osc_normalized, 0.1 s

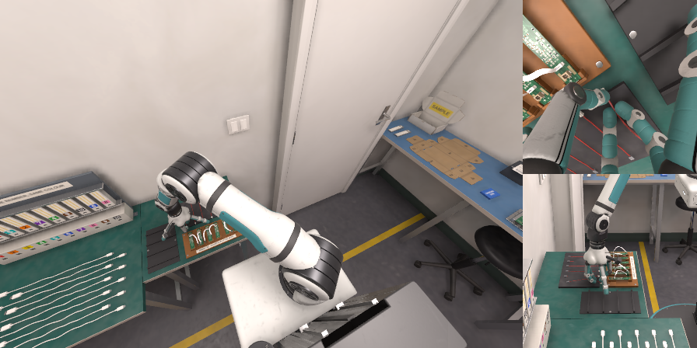R 535 358 823, 2 0 -100, 100 1 2, 12, tips 0 -14 145, 109 -36 132, 9 12 145, -8 11 145, -109 -35 132. Base. Camera 13 159 1731, 58 -26 -77, -40 -92 0

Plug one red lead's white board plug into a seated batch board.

[-0.003, 0.000, 0.000, 0.000, 0.000, 0.000, 0.88, 0.000, 0.000, 0.000, -0.018, 0.006, 0.010, 0.000, 0.000, 0.000, 0.000, 0.000, 0.000, 0.014, 0.004, 0.012, 0.000, 0.000, 0.000]
